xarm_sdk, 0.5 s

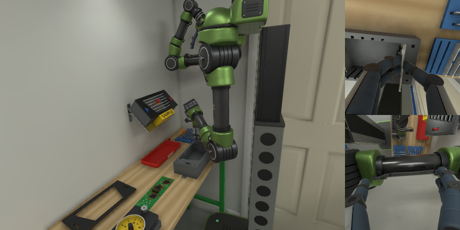R 253 -229 1514, 0 0 -100, 100 0 0, 126, tips 0 -75 146, 12 74 147, -12 74 147. L 256 -75 960, -4 0 -100, -12 -99 0, 0, tips 0 7 144, 12 -7 146, -12 -7 146. Base. Camera -54 969 1471, 40 -86 -31, -92 -40 -7
right.set_servo_cartesian([252.9, -228.8, 1513.5, -179.9, 0.0, 90.0])
right.set_gripper_position(850)
right.move_thumb(0.0, -74.9, 145.6)
right.move_index(11.5, 73.6, 146.7)
right.move_middle(-11.5, 73.6, 146.7)
left.set_servo_cartesian([256.0, -75.2, 959.6, 179.9, 2.0, -6.6])
left.set_gripper_position(0)
left.move_thumb(0.0, 7.2, 144.5)
left.move_index(11.5, -6.6, 146.4)
left.move_middle(-11.5, -6.8, 146.1)
base.move(0.0, 0.0, 0.0)

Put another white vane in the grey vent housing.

right.set_servo_cartesian([252.8, -228.9, 1513.5, -179.8, -0.1, 90.0])
left.set_servo_cartesian([261.1, -27.6, 952.5, 180.3, 2.6, -6.6])
left.set_gripper_position(2)
left.move_thumb(0.0, -7.7, 137.4)
left.move_index(11.5, 5.6, 140.6)
left.move_middle(-11.5, 4.9, 140.6)
